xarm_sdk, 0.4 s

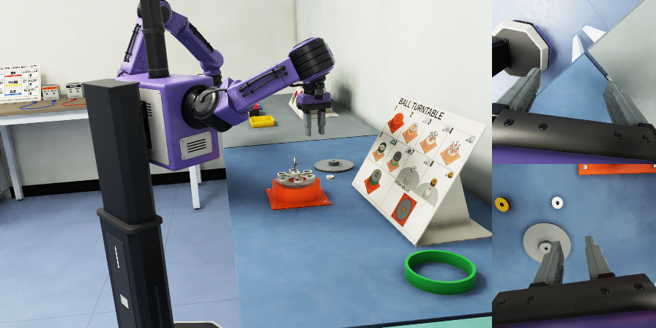R 439 -263 1011, 0 0 -100, -89 46 0, 34. L 442 259 1011, 0 0 -100, 100 -1 0, 94. Base. Camera -699 -1281 1385, 61 74 -30, 75 -65 -7
right.set_servo_cartesian([439.3, -263.2, 1010.9, 179.8, 0.0, -117.7])
right.set_gripper_position(309)
left.set_servo_cartesian([441.7, 258.9, 1010.9, 180.0, 0.1, 89.6])
left.set_gripper_position(850)
base.move(0.0, 0.0, 0.0)

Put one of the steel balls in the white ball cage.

right.set_servo_cartesian([439.1, -263.1, 1011.1, 179.8, 0.0, -117.7])
left.set_servo_cartesian([441.6, 258.0, 1010.7, 179.9, 0.1, 89.6])
base.move(-0.9, 0.2, -14.9)
